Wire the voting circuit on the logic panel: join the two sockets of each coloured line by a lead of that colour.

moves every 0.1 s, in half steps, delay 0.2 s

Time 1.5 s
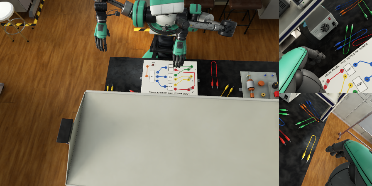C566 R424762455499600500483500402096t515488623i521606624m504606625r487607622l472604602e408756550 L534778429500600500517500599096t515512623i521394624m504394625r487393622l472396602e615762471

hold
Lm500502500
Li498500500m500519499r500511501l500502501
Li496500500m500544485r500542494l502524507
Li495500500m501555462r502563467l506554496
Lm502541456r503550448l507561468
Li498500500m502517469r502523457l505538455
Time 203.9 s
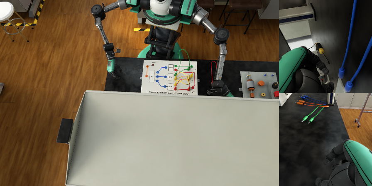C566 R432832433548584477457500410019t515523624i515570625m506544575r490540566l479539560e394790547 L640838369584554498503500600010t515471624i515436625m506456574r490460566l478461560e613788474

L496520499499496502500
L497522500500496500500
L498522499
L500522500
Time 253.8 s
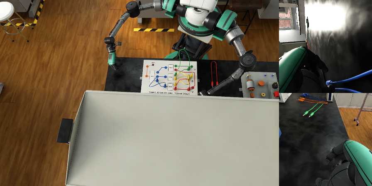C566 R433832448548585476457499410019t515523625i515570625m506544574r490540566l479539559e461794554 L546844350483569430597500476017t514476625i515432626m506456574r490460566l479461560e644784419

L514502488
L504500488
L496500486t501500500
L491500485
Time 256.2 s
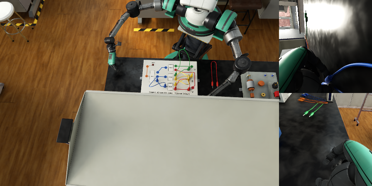C566 R433832448548585476457499410019t515523625i515570625m506544574r490540566l479539559e461794554 L544846341483569430597499476007t513471625i516442626m506456574r490460566l479461560e637789418

Lt502491498i501508498m500500499r500500499
Lt502487496i502513496m500500497r500500497l500500498
Lt502483494i503519493l500500497
Lm500500497r500500497
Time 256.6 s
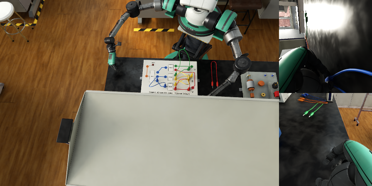C566 R433832448548585476457499410019t515523625i515570625m506544574r490540566l479539559e461794554 L544846341483569430597499476002t514467625i516443627m506456574r490460566l479461560e637789418

Lt503483495m500500497r500500497l501499497
Li503517494m500500497r500500497
Lm500500497r500500497l501499498
L500496500t503482494i503519493m500500497r500500497l500500498
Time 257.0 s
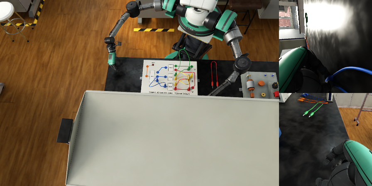C566 R433832448548585476457499410019t515523625i515570625m506544574r490540566l479539559e461794554 L544846341483569430597500476001t513467625i516445626m506456570r490460562l479461556e637789418

L499486502t503480493i504521491m500500497l500500498
L499470502502500501500i504522491m500500497r500499497l500500498e503480500
L496452505503500502500m500500497l500499498
L494440508505500507500m500499498
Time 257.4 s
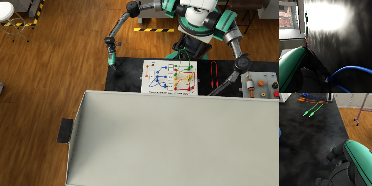C566 R433832448548585476457499410019t515523625i515570625m506544574r490540566l479539559e461794554 L544845341483569430597500476000t513466625i516445626m506456566r490460559l479460553e637788418

L489424514510502510500
L485406516513504510500m500499499r499499499l500499499
L481394518514504511500e504468501
L480390520514502514500e500466500
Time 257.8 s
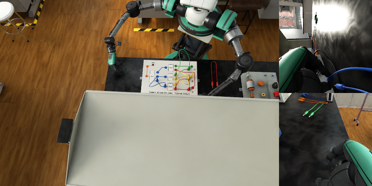C566 R433832448548585476457499410019t515523625i515570625m506544574r490540566l479539559e461794554 L542833343479571433597505475001t513466625i517445626m506456563r490459557l479459551e639784418

L481388521516502515500e497470500
L481386521514504514500e494470501
L480388520514504514500e490474500
L479388517515504517500e487476500
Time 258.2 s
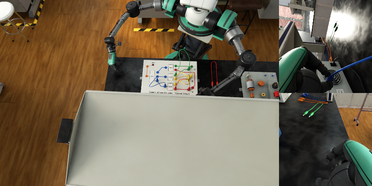C566 R433832448548585476457499410019t515523625i515570625m506544574r490540566l479539559e461794554 L538810347471576441595516474001t513466625i517445626m506455563r490458556l478458551e639777418

L478386515514502521500e484478500
L478386515513502526500e486478502
L478392515512500530500e489484501
L472396513511498534500e487488500
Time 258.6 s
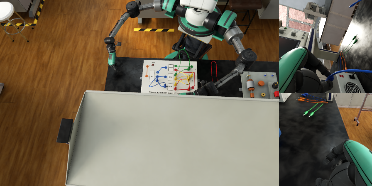C566 R433832448548585476457500410019t515523625i515570625m506544574r490540566l479539559e461794554 L533787350460577450592531474001t513466625i517445626m506455563r490458556l478458551e637772418

L463394514511490531500e486476502
L457396519512482527500e482460504
L450402524512474520500e477448510
L442400528513468516500e470424519
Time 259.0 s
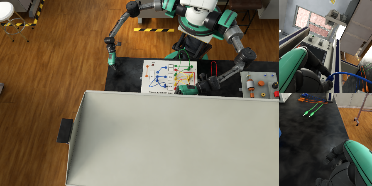C566 R433832448548585476457499410019t515523625i515570625m506544574r490540566l479539559e461794554 L526764354445570455583552480001t513466625i517445626m506455563r490458556l478458551e634767418

L441404530514466511500e459410529
L441412530515464510500e449408539
L442418535518464509500e443410547
L443432544521466506500e438424550
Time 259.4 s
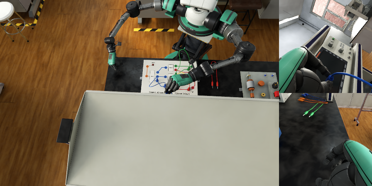C566 R433833448548585477457500410019t515523625i515570625m506544574r490540566l479539559e461794554 L515744359447569451578563503001t513466625i517445626m506455563r490458556l478458551e627753422

L445448553525470504500e435436550
L446470562529472502500
L450492567533476500500
L452512574535482497500
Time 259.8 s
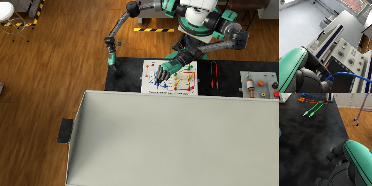C566 R433832448548585476457499410019t515523625i515570625m506544574r490540566l479539559e461794554 L503730368455575451571563531001t513466625i517445626m506455563r490458556l478458551e614737431

L457528578537486496500
L460538580538490497500
L461544581538492497500e464494523
L464546581539492495500e463496522
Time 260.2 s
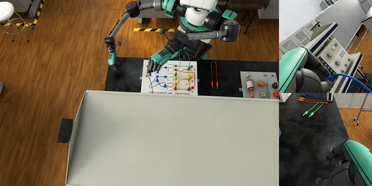C566 R433832448548585477457500410019t515523625i515570625m506544574r490540566l479539559e461794554 L493732383462586465566552555001t513466625i517445626m506455563r490458556l478458551e603732439

L464546581539490495500e461500520
L462546580539492495500e460506519
L461548581539492495500e458510518
L462546580539492495500e459512516
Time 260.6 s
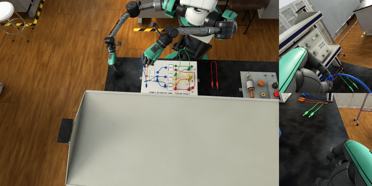C566 R433832448548585476457499410019t515523625i515570625m506544574r490540566l479539559e461794554 L485742401466593488563532571001t513466625i517445626m506455563r490458556l478458551e596732443

L467546574537492496500
L472550565531494496500
L481556541521496499500
L490560520511498499500
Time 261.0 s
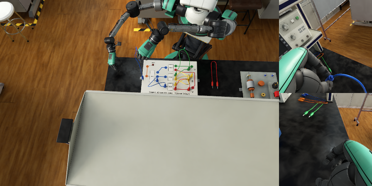C566 R433832448548585476457499410019t515523625i515570625m506544574r490540566l479539559e461794554 L477752419469594512559509580001t513466625i517445626m506455563r490458556l478458551e587734446

L498552506
L502538501
L503520500e507498498
hold
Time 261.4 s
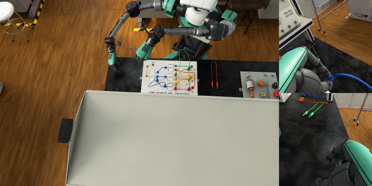C566 R433832448548585477457500410019t515523625i515570625m506544574r490540566l479539559e461794554 L474764425470593521557500582001t513466625i517445626m506455563r490458556l478458551e586737444

hold
hold
hold
hold
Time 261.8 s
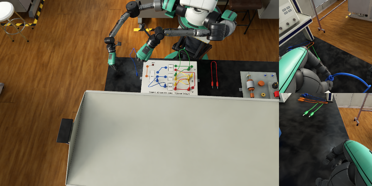C566 R433832448548585476457499410019t515523625i515570625m506544574r490540566l479539559e461794554 L474767425470593521557500582001t513466625i517445626m506455563r490458556l478458551e587737444

hold
hold
hold
hold
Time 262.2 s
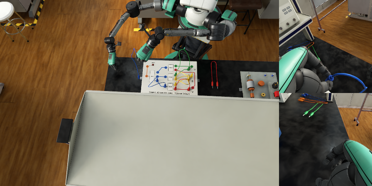C566 R433832448548585476457499410019t515523625i515570625m506544574r490540566l479539559e461794554 L474767425470593521557500582001t513466625i517445626m506455563r490458556l478458551e587737444

hold
hold
hold
hold
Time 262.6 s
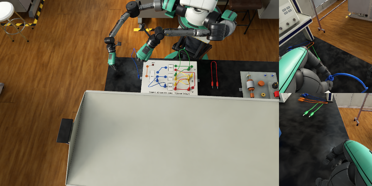C566 R433832448548585476457499410019t515523625i515570625m506544574r490540566l479539559e461794554 L474767425470593521557500582001t513466625i517445626m506455563r490458556l478458551e587737444

hold
hold
hold
hold
